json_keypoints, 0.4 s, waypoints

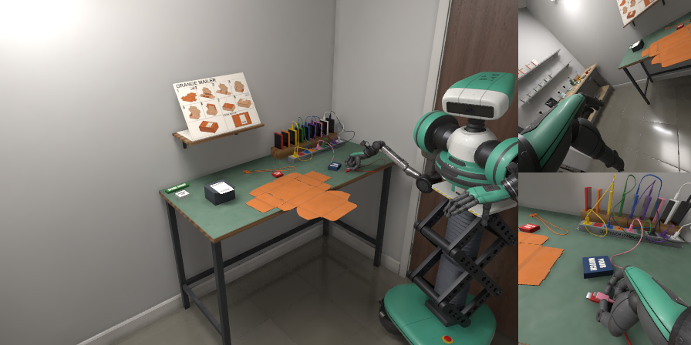R 222 -620 858, 48 10 -87, 20 -98 0, 2, tips 18 35 106, 18 59 107, 6 45 65, -10 42 58, -22 41 53. L 370 342 1129, 24 -13 -96, -84 46 -27, 96, tips 15 12 123, 21 -106 124, 4 -106 125, -13 -107 122, -28 -104 102. Base. Camera 1250 1113 1763, -24 -87 -42, -96 29 -4
{"right": {"points": [164.8, -632.0, 963.3, 219.8, -609.5, 858.5, 224.2, -631.0, 858.5], "thumb": [17.9, 35.1, 106.0], "index": [18.2, 59.4, 107.2], "middle": [6.2, 44.7, 64.6], "ring": [-9.8, 42.0, 57.9], "little": [-21.9, 40.9, 52.7]}, "left": {"points": [341.6, 357.5, 1244.2, 321.0, 368.4, 1113.0, 419.0, 314.8, 1144.4], "thumb": [15.1, 12.0, 123.1], "index": [21.1, -105.7, 124.2], "middle": [4.0, -106.2, 125.3], "ring": [-12.5, -106.9, 121.5], "little": [-28.1, -104.4, 102.2]}, "base": [0.0, 0.0, 0.000]}

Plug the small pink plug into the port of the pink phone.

{"right": {"points": [165.3, -632.9, 958.7, 220.4, -611.3, 853.8, 224.4, -630.9, 853.8], "thumb": [17.9, 37.2, 105.0], "index": [18.2, 57.3, 106.1], "middle": [6.2, 43.7, 66.7], "ring": [-9.8, 42.0, 59.4], "little": [-20.9, 40.9, 53.7]}, "left": {"points": [341.5, 357.3, 1244.3, 320.9, 368.1, 1113.0, 418.9, 314.6, 1144.5]}, "base": [-0.1, 0.0, 0.000]}
